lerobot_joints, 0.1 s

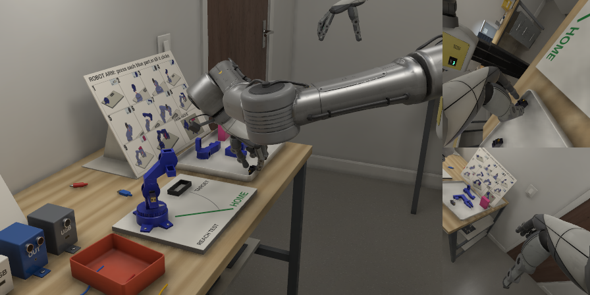R joints 64 106 -49 115 -77 59 -165, 498 -361 302, 0 0 -100, 96 29 0, 104, tips 9 -10 133, 25 112 135, 6 113 135, -11 113 131. L joints 62 52 -59 94 120 -99 -130, 552 199 36, 1 -35 -94, 100 3 0, 9, tips 16 -33 134, 16 -68 136, 7 -47 81, -11 -43 72. Torso joints 705. Camera 52 1268 545, 45 -81 -36, -87 -48 0
{"right_j1.pos": 63.6, "right_j2.pos": 106.4, "right_j3.pos": -48.6, "right_j4.pos": 115.4, "right_j5.pos": -77.3, "right_j6.pos": 59.1, "right_j7.pos": -165.4, "right_grip.pos": 100, "right_thumb_x.pos": 8.8, "right_thumb_y.pos": -9.9, "right_thumb_z.pos": 133.1, "right_index_x.pos": 24.9, "right_index_y.pos": 112.3, "right_index_z.pos": 134.9, "right_middle_x.pos": 6.5, "right_middle_y.pos": 112.7, "right_middle_z.pos": 135.3, "right_ring_x.pos": -11.4, "right_ring_y.pos": 113.1, "right_ring_z.pos": 131.3, "left_j1.pos": 62.0, "left_j2.pos": 52.5, "left_j3.pos": -59.4, "left_j4.pos": 94.2, "left_j5.pos": 119.7, "left_j6.pos": -98.6, "left_j7.pos": -130.3, "left_grip.pos": 9, "left_thumb_x.pos": 15.6, "left_thumb_y.pos": -32.7, "left_thumb_z.pos": 134.0, "left_index_x.pos": 16.3, "left_index_y.pos": -68.4, "left_index_z.pos": 135.6, "left_middle_x.pos": 7.1, "left_middle_y.pos": -47.3, "left_middle_z.pos": 80.7, "left_ring_x.pos": -10.6, "left_ring_y.pos": -43.4, "left_ring_z.pos": 71.6, "t1.pos": 705.0}

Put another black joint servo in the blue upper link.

{"right_j1.pos": 63.6, "right_j2.pos": 106.4, "right_j3.pos": -48.6, "right_j4.pos": 115.4, "right_j5.pos": -77.3, "right_j6.pos": 59.1, "right_j7.pos": -165.4, "right_grip.pos": 100, "right_thumb_x.pos": 8.8, "right_thumb_y.pos": -9.9, "right_thumb_z.pos": 133.1, "right_index_x.pos": 24.9, "right_index_y.pos": 112.2, "right_index_z.pos": 134.9, "right_middle_x.pos": 6.5, "right_middle_y.pos": 112.7, "right_middle_z.pos": 135.4, "right_ring_x.pos": -11.4, "right_ring_y.pos": 113.0, "right_ring_z.pos": 131.4, "left_j1.pos": 62.0, "left_j2.pos": 52.5, "left_j3.pos": -59.5, "left_j4.pos": 94.3, "left_j5.pos": 119.5, "left_j6.pos": -98.4, "left_j7.pos": -130.3, "left_grip.pos": 9, "left_thumb_x.pos": 15.8, "left_thumb_y.pos": -32.5, "left_thumb_z.pos": 134.1, "left_index_x.pos": 16.2, "left_index_y.pos": -67.3, "left_index_z.pos": 135.6, "left_middle_x.pos": 7.0, "left_middle_y.pos": -47.3, "left_middle_z.pos": 80.7, "left_ring_x.pos": -10.6, "left_ring_y.pos": -42.8, "left_ring_z.pos": 71.3, "t1.pos": 705.0}
